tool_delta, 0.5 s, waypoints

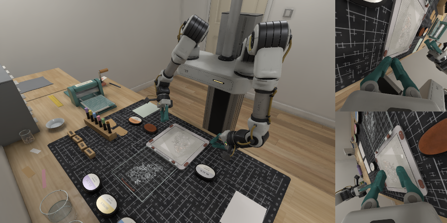R -15 525 706, 6 65 -76, -42 70 57, 23. L 203 546 556, -56 66 50, -50 -75 44, 0. Camera 618, 0 56 83, 100 0 0

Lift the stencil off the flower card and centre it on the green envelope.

R448493528506475520500 L506502551500500500500
